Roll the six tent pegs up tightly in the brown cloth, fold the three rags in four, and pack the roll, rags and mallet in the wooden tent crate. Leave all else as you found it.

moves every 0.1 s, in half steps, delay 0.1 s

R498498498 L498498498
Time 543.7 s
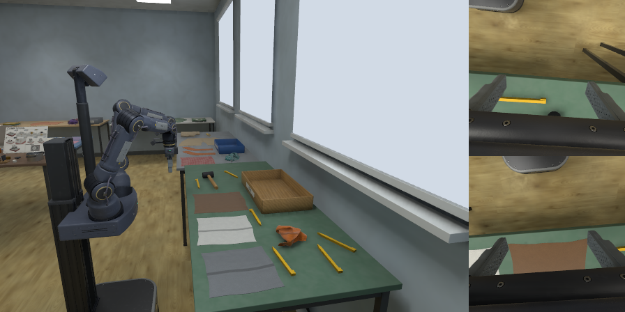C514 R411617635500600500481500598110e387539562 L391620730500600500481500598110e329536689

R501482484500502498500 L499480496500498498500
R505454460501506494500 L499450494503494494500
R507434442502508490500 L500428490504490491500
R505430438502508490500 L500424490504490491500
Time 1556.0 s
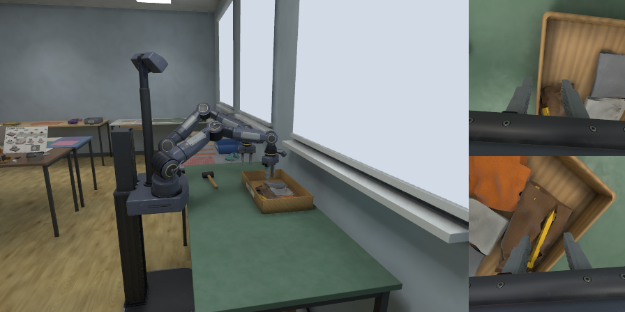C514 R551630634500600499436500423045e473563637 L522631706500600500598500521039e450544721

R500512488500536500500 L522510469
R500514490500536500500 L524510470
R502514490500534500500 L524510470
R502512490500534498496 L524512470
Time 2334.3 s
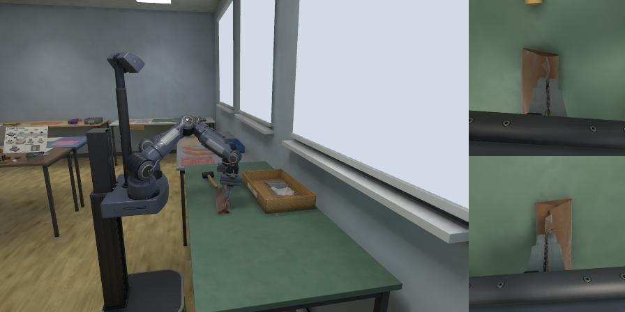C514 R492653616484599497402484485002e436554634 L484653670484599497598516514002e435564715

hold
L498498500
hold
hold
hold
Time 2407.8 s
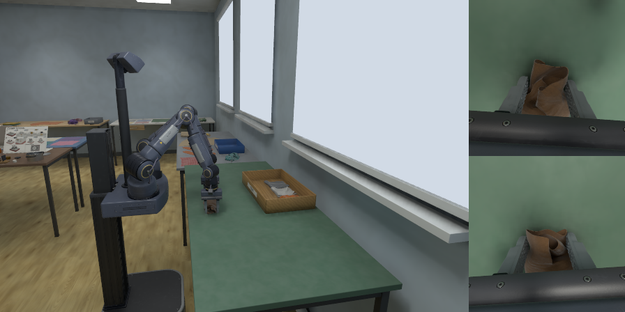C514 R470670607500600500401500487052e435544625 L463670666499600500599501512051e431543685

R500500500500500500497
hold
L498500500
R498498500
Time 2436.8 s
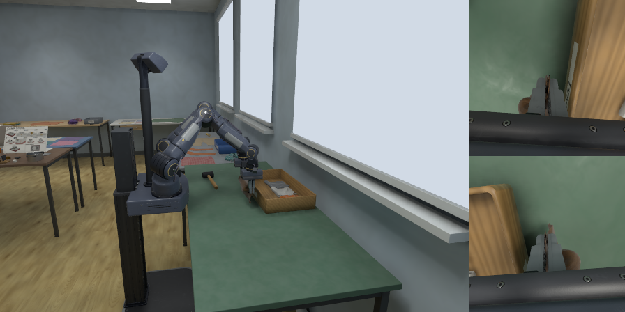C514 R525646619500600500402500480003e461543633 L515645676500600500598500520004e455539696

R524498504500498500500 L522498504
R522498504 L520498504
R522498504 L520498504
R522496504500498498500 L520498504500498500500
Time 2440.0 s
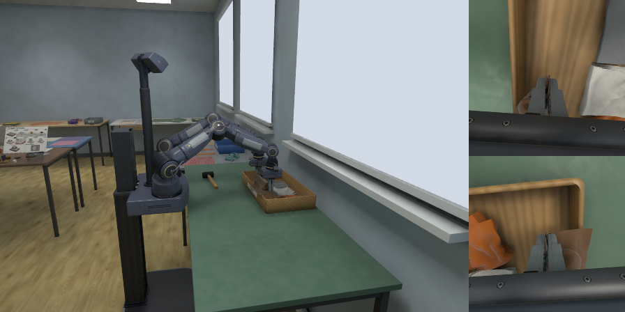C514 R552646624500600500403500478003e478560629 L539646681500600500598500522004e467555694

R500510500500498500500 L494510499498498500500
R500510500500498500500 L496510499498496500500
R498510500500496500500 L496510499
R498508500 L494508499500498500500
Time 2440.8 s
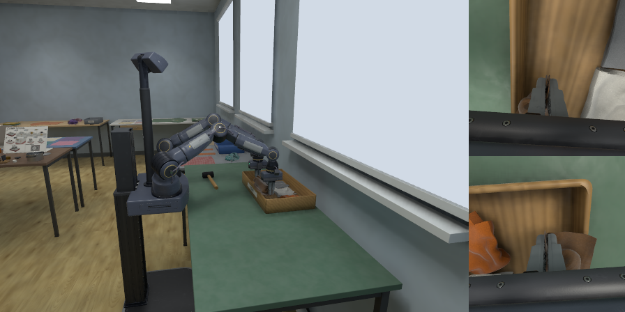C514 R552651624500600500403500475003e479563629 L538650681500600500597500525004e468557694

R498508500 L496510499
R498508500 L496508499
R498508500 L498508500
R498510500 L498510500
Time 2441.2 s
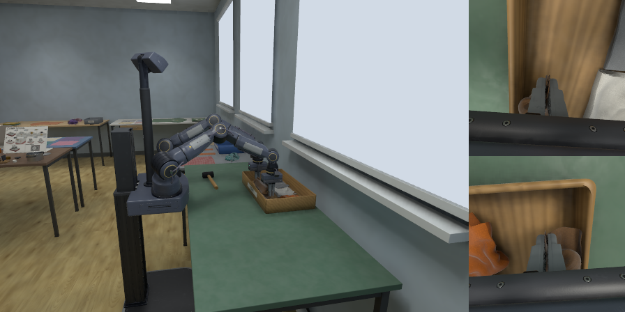C514 R552653624500600500403500475003e480564630 L537653681500600500597500525004e469557694

R496510499 L498510500
R496510499 L496508499
R498508500500498500500e507506493 L496508499
R498508500 L498510500
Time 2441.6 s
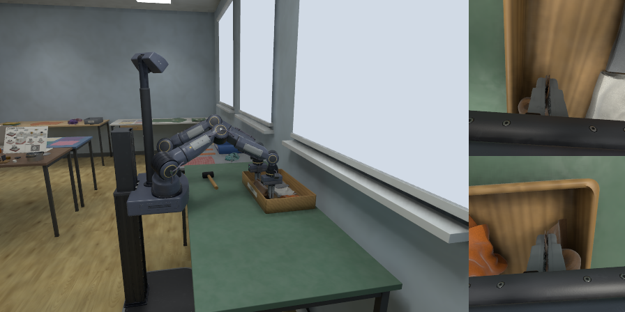C514 R552656624500600500403500475003e480565630 L537655681500600500597500525004e469559694

R498508500 L498510500
R498510500 L498508500500498500500
R498510500 L496508499
L498506500
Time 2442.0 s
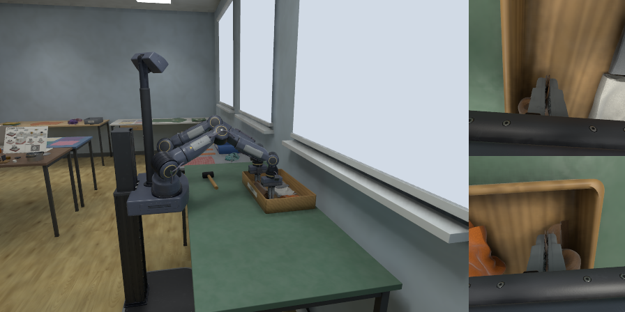C514 R552658624500600500403499474003e481566629 L537658681500600500597500526004e470560694

hold
hold
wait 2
R498500500 L498498500
R500504500 L500502500
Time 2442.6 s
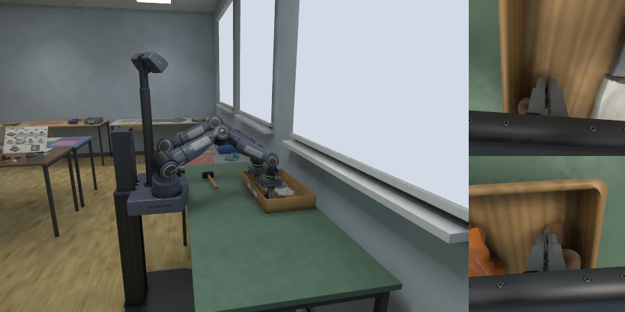C514 R552659624500600500403500474003e481567629 L537659681500600500597500526004e470561694

R502506500 L502506500
R504506501 L502508500
R502506500500500498500 L502506500
R502508500 L502506500
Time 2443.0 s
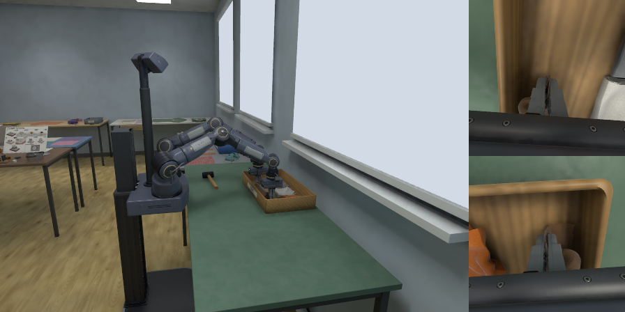C514 R553660624500600500403500474003e482568629 L538660681500600500597500526004e471562694

R502508500 L502506502
R504506501 L502508502502502500500
R502506500 L502508500
R502506500 L504506501
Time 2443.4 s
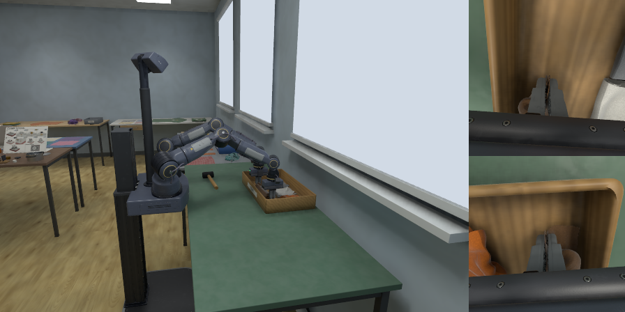C514 R554662625500600500403500474003e483570629 L539662681500600500597500526004e472564694

R502506500 L504504501
R502506500 L502506500
R502508500 L502508500
R502508500 L502508500
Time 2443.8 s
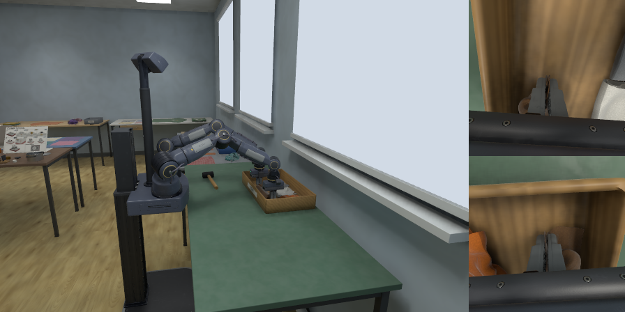C514 R555664625500600500403500474003e483572629 L540664682500600500597500525004e473566693

R502506500 L502506500
R502506500 L502506500
R502506500 L500508500
R500506500 L500508500
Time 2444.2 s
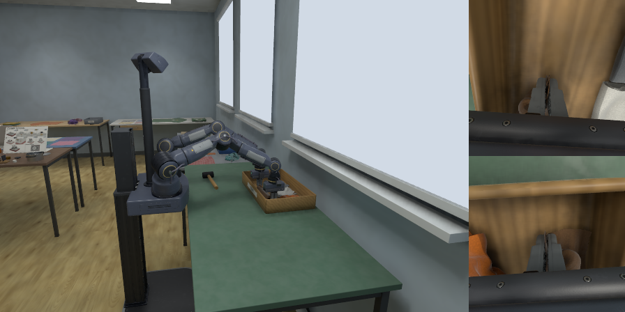C514 R556666625500600500403500474003e484574628 L541666682500600500597500525004e474568693

R498506500 L500506500
hold
R498500500
hold
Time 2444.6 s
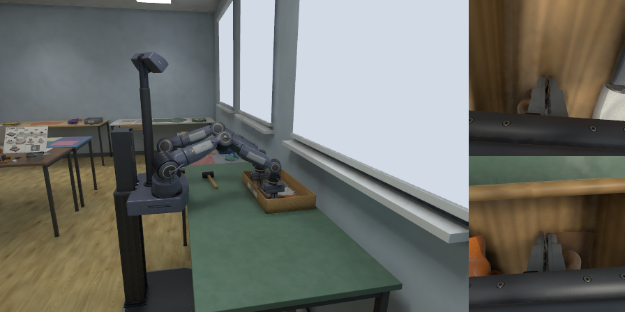C514 R556668625500600500403500474003e485575628 L541667682500600500597500525004e474569693

hold
hold
hold
R496498499502500498500 L496498499
R494496499 L494498499500500498500
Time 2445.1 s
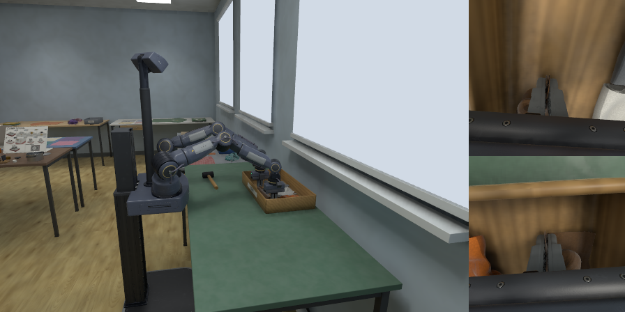C514 R556668625500600500403500474003e485575628 L541667682500600500597500525004e474569693

R492496499501500496500 L492498499501498496500
R492498499 L490498498501498494500
R492498499501500496500 L490498498
R494496497 L492498499501500496500
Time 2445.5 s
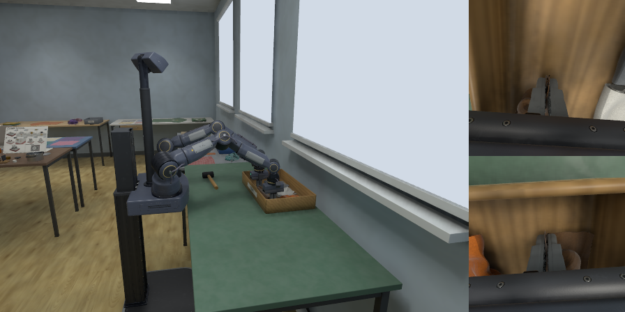C514 R555667625502600501403502474003e484573629 L540667682502600501597498526004e473567693

R494496497501500496500 L494498499501500496500
R492498499501500496500 L492498499501500496500
R492498499501500496500 L492498499501500496500
R492498499501500496500 L492498499501500496500
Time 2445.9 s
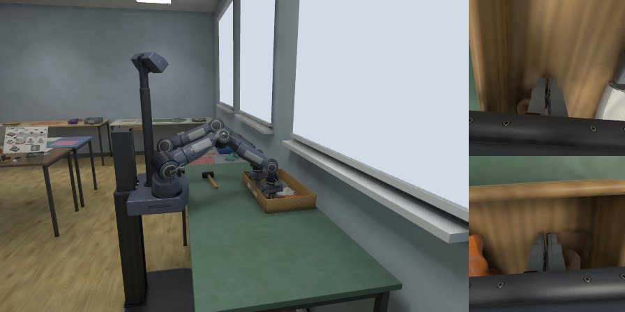C514 R555667625505600501403505474003e482571630 L539667681505600501596495526004e472564693

R492498499501500496500 L492498499501500496500
R492498499503500496500 L492498499501500496500
R492498499503500496500 L492498499501500496500
R492498499501498496500 L492498499501500496500
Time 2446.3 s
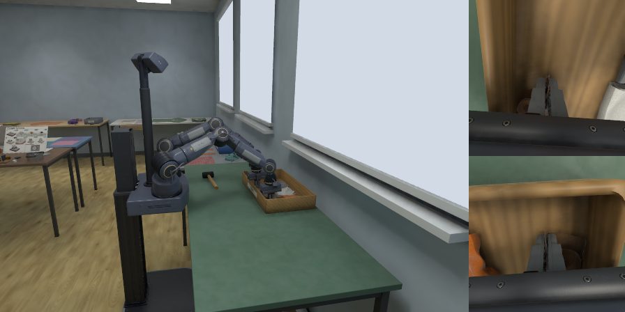C514 R553667624508600502404508475003e481569630 L538667681508600502596492526004e471562693

hold
R496498499500500498500
hold
hold
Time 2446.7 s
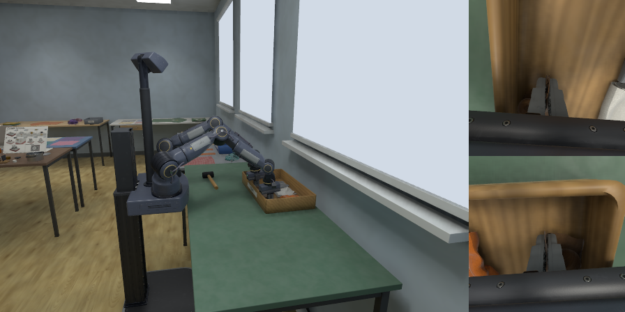C514 R553667624510599503404510474003e480567631 L537667681510600502596490526004e471561693

hold
hold
hold
hold
hold
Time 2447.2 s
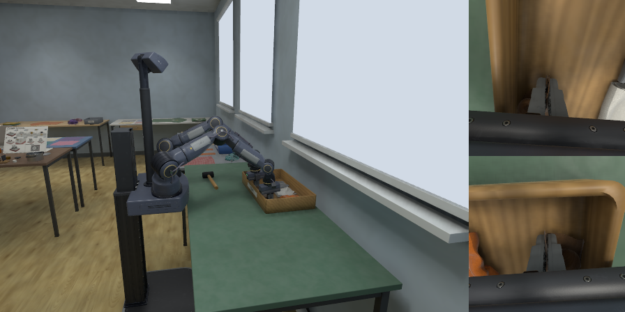C514 R553667624510599503404510474003e480567631 L537667681509600502596490526004e471561693

hold
hold
hold
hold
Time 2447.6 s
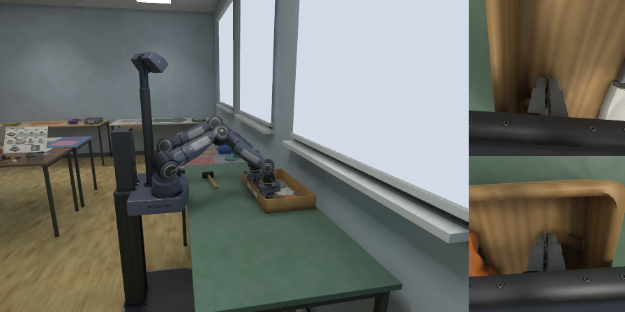C514 R553667624510599503404510474003e480567631 L537667681509600502596490526004e471561693

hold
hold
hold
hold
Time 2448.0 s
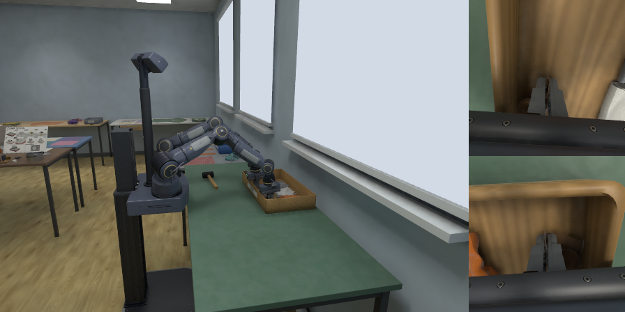C514 R553667624510599503404510474003e480567631 L537667681509600502596490526004e471561693

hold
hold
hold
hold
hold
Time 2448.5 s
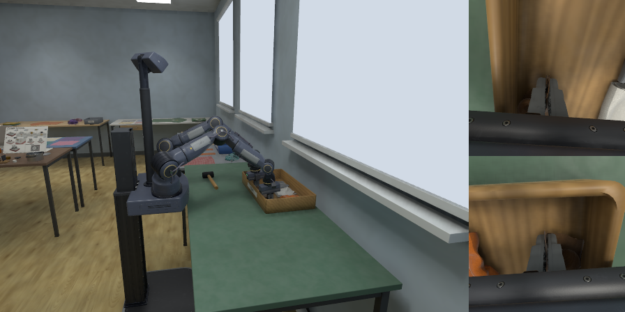C514 R553667624510599503404510474003e480567631 L537667681509600502596490526004e471561693

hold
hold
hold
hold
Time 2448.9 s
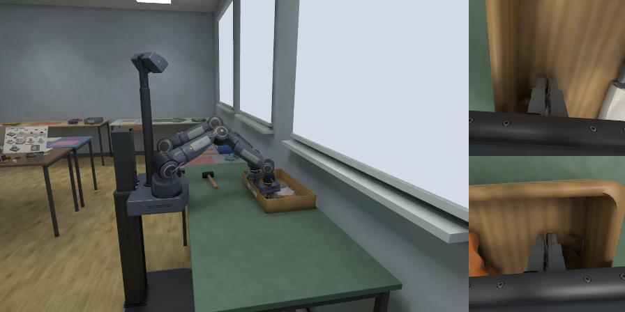C514 R553667624510599503404510474003e480567631 L537667681509600502596490526004e471561693

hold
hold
R496498499 L496498499
R494498499500500502500 L494498499502500500500
R492498499 L494498499
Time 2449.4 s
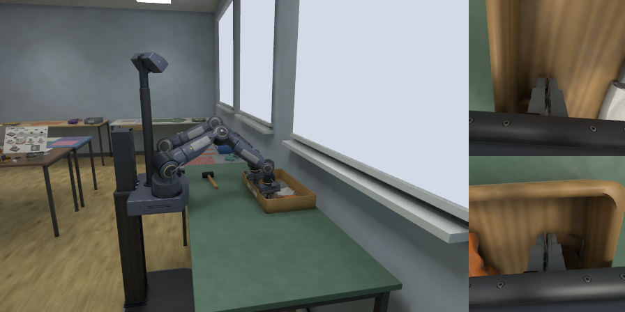C514 R552667624510599503404510474003e480567631 L537667681509600502596490526004e470561693

R492498497500502502500 L492500497
R492498499500502502500 L492500499500500502500
R492498499
R494500499 L496498499
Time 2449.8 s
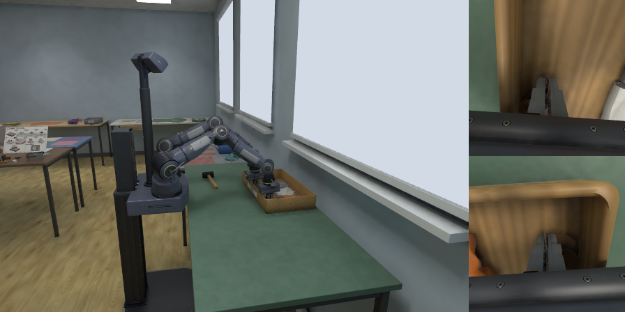C514 R551667624508600503404509475003e480567631 L536667681509600503596491526004e470560693

hold
hold
hold
R498498500500500502510 L498500500500500500510
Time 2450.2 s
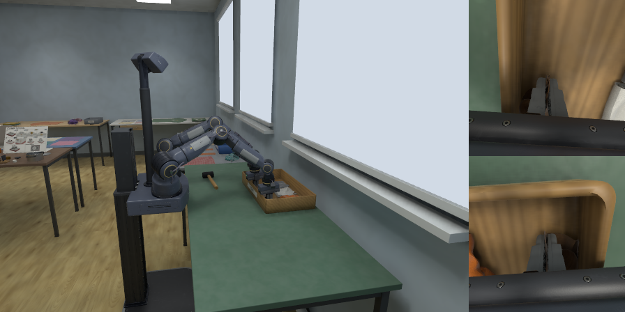C514 R551667624508600503404508475003e480567631 L536667681508600503596491526004e470560693

R498498500500500502515 L500500500500500500514
R500498500 L500498500
R502496500500500498521 L500496500500500500513
R502496500 L502496500
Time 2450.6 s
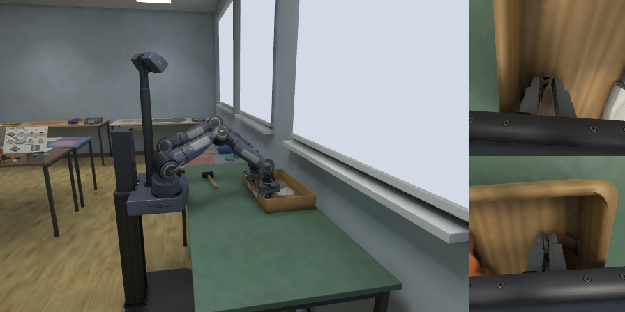C514 R551667624507600502403507475011e480567631 L536667681508600503596491526024e471561693

R502496500 L502496500
hold
L498496500
R498492500500500502500 L498492500500500502500
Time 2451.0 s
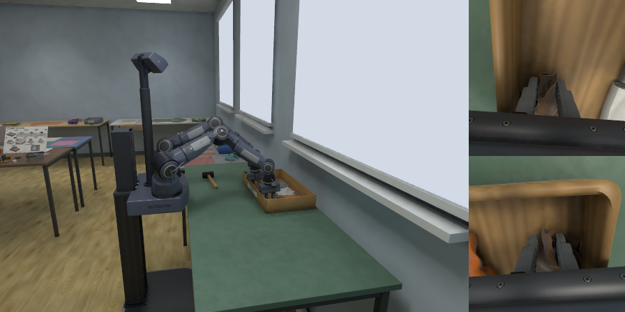C514 R552667624508600502403508475024e480567631 L537667681508600502596492526024e471561693

R498486500499500504500 L498486500
R498484498 L498484500500500502500
R498484498500500502500 L498484500499502504500
R498484500499500504500 L498484500
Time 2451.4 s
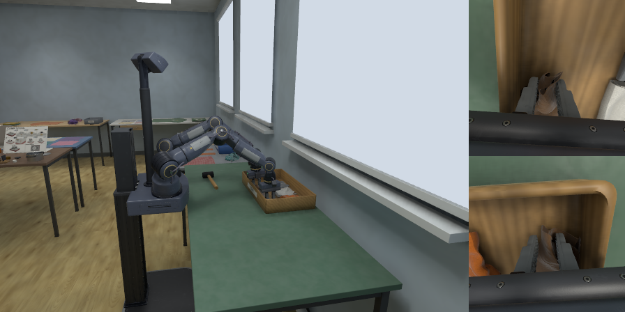C514 R552665624506600502403506475024e480567631 L537665681506600502596493526024e470560693

R498484500499500504500 L498486500499500504500
R498484500497500504500 L498484498
R498484500 L498486500499500504500
R498484500499500504500 L498484500499500504500
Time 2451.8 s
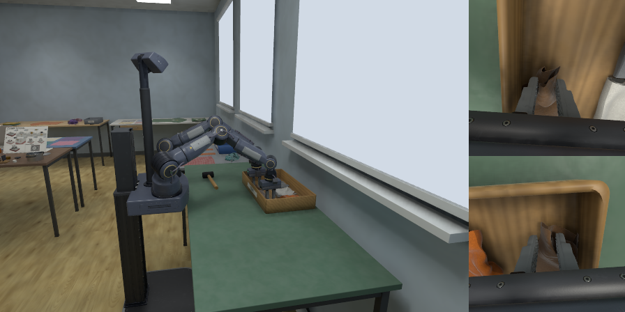C514 R552661624503600501403503475024e480567630 L537662681504600502597496525024e470560694

R498484500 L498486500499500504500
R498484500499500504500 L500484500
R498486500 L498484500500500502500
R498490498500500502500 L498490500500500502500
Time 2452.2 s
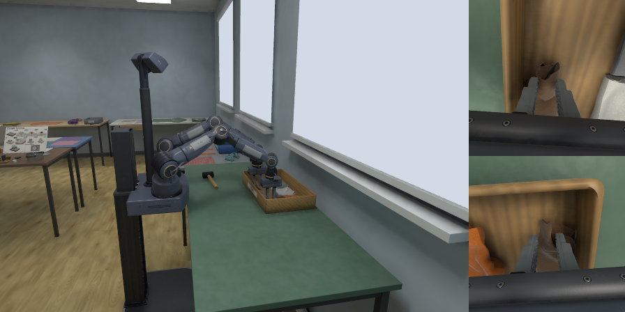C514 R552659624500600500403500475024e480566630 L537659681501600501597498525024e470560694

hold
hold
hold
hold
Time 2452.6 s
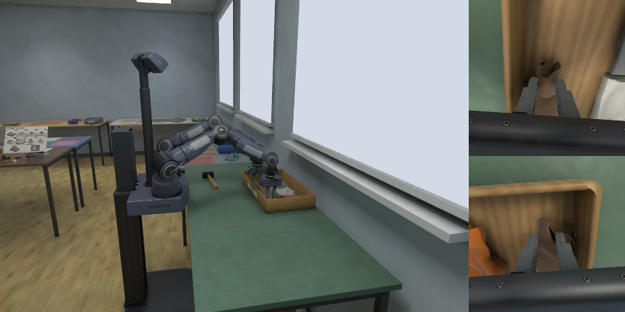C514 R552658624500600500403500475024e481566630 L537658681500600501597499525024e470560694

R498484502500500500503 L498482502500500500503
R498470502500502500505 L496468501500502500504
R498462502 L496462501498502500500
R496464501500502500506 L496464501498502502508
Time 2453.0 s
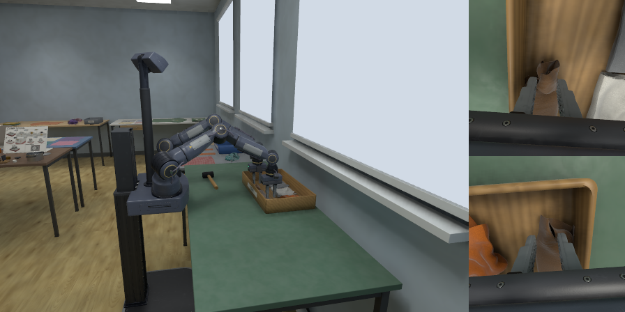C514 R552654624500600500403500476029e480565630 L537654681500600501597499524028e469558694

R496464501500502500500 L497464504500504502500
R494464501500504500512 L495464505500504500511
R490466498 L493464507
R488464498500502500511 L490462508500500500512
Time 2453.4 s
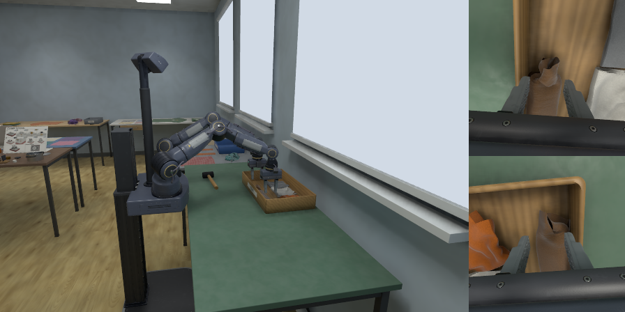C514 R551647624500600500402500478047e478561630 L536647682500600500597500522047e467554695

R488466500e491480494 L491466506500502500500
R490466500500502500512 L492466509500502500511
R488466498 L492466509500502500500
R488466498 L492466509
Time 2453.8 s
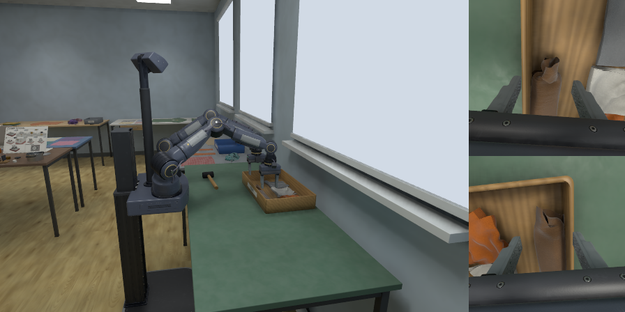C514 R549639624500600500402500479070e475556629 L535639684500600500598500521070e464550697

R492478499 L493480505
hold
hold
hold
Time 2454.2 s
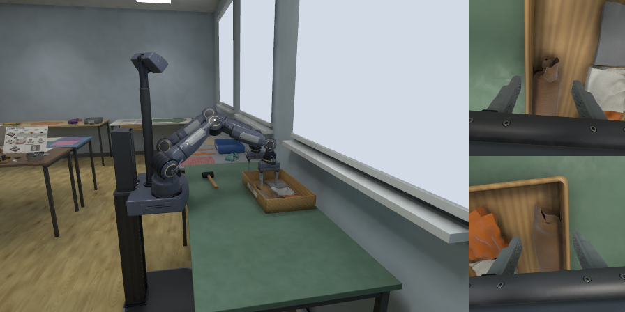C514 R548636624500600500402500479070e473553629 L534636685500600500598500521070e462548698

R492494497501500494500 L474496518
R487488494502500490500 L452496538
R483482495502500488500 L442494548500498500500
R483484495502500488500 L445494547
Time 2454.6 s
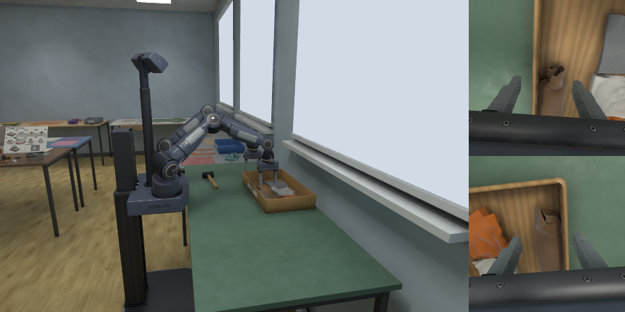C514 R547634623504600501402504479070e471550629 L528635690500600500598500521070e459544701

R485484493502500488500 L445496547500498500500
R485486491502500488500 L445496545500498500497
R485484491502502488500 L445496545500498500500
R485484493502502488500 L445494545e462474519
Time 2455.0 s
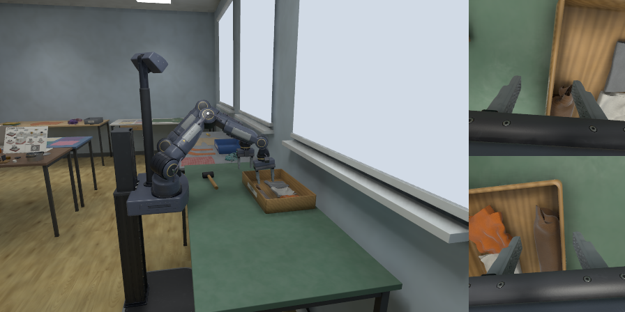C514 R544632622513599503403513479070e465544630 L517635700500600500597500523068e450537708

R485484493502500488500 L445494545500498500500
R485486493502500488500 L445496545
R485486493502500488500 L445496545500498500500
R485484491502500488500 L445496545
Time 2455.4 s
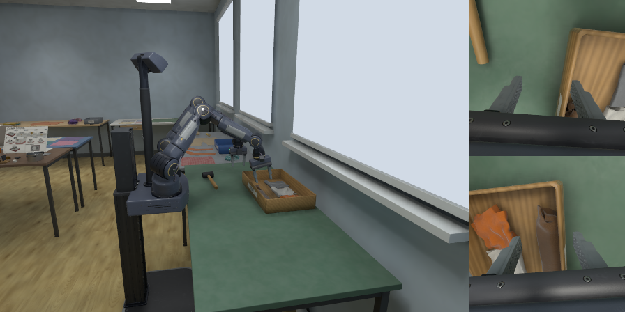C514 R541629621522598504404522480070e459539629 L505634710500600500597500524067e441532712

R487484492502500488500 L445494545500498500500
R487486492502500488504 L445496545502498500497
R485488491502500488500 L445500543
R485490491502500488508 L442504538500498500500
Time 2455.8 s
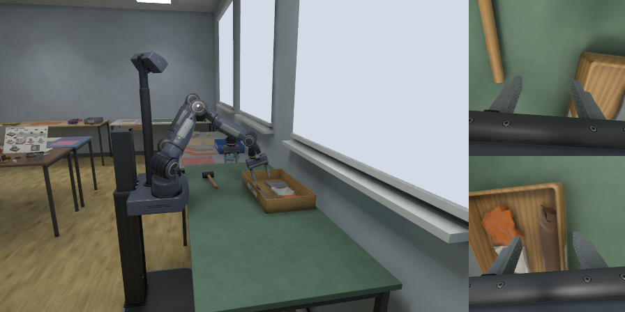C514 R539626619530595506407531481070e453534628 L494634720501600500597499525067e432528717

R487492492502500488500 L441508536
R487490494502500488511 L439512536500496500500
R487490492502500488500 L439514534
R487490492502500488504 L439514534
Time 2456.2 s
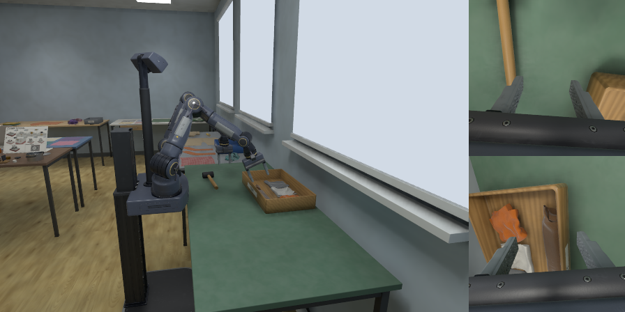C514 R536624618538592507410539481081e448529625 L482636728501600500596499527064e424525720

R487492492504500489500 L441514532500498500500
R487492492504500489503 L439514532500496500497
R487490492502500488500 L439512534
R487490492502500488506 L441514532502498500500
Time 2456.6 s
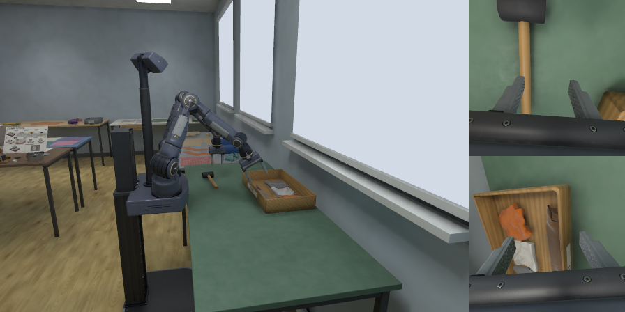C514 R534622616546588510414547482088e444525620 L469639736501600500596499529061e417524722

R485490493502500488500 L444518530
R485490493502500488506 L446528527500498502500
R485492493502500488500 L458540519
R485492495502500488500 L468552510
